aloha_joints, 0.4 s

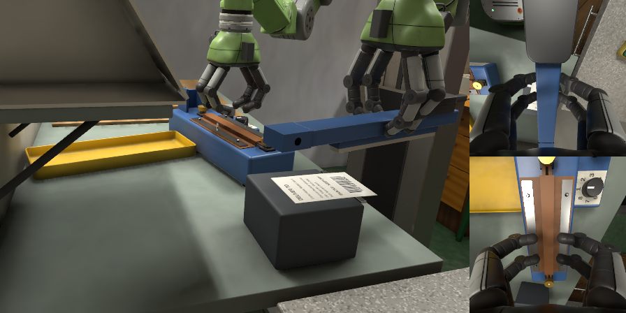R joints -32 27 23 63 120 147 -27, 525 84 98, 0 0 -100, -100 0 0, 26, tips 18 -21 130, 18 21 131, -18 21 130, -18 -21 130. L joints 26 -7 82 39 118 151 1, 483 396 160, 0 0 -100, 1 100 0, 29, tips 19 22 146, 18 -23 145, -18 -23 146, -18 22 146. Torso joints 823. Base. Camera 926 731 292, -50 -79 -35, -85 52 5
[0.458, -0.121, 1.424, 0.686, 2.057, 2.627, 0.020, 0.23, 0.019, 0.022, 0.146, 0.018, -0.023, 0.145, -0.018, -0.023, 0.146, -0.018, 0.022, 0.146, -0.564, 0.466, 0.399, 1.098, 2.100, 2.570, -0.475, 0.21, 0.018, -0.021, 0.130, 0.018, 0.021, 0.131, -0.018, 0.021, 0.130, -0.018, -0.021, 0.130, 0.823, 0.000, 0.000, 0.000]

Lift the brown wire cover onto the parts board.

[0.458, -0.122, 1.428, 0.684, 2.055, 2.630, 0.018, 0.11, 0.019, -0.011, 0.129, 0.017, 0.023, 0.118, -0.019, 0.023, 0.117, -0.019, -0.024, 0.118, -0.565, 0.478, 0.310, 1.116, 2.198, 2.443, -0.375, 0.18, 0.018, -0.019, 0.130, 0.018, 0.018, 0.131, -0.018, 0.019, 0.130, -0.018, -0.018, 0.130, 0.823, 0.000, 0.000, 0.000]
